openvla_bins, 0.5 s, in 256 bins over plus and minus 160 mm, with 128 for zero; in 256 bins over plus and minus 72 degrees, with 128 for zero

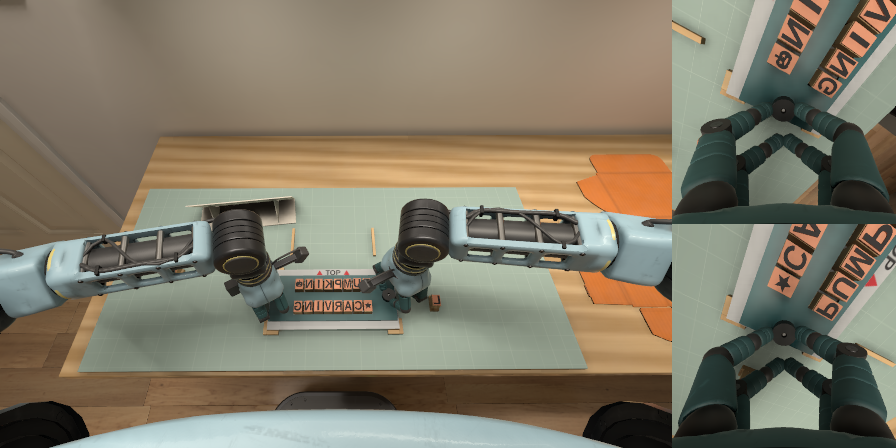R 118 128 613, 0 54 84, -47 -75 47, 19, tips 18 -17 130, 19 18 131, -19 7 127, -19 -6 127. L -129 143 602, 0 54 84, 47 74 -47, 19, tips 18 17 131, 19 -18 131, -19 -7 127, -19 6 127. Base. Head 0 57. Camera 1430, 0 -54 -84

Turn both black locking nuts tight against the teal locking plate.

125 140 121 128 181 213 10 128 128 128 128 128 128 128 128 128 128 128 128 131 117 135 128 182 212 10 128 128 128 128 128 128 128 128 128 128 128 128 128 128 128 128 128
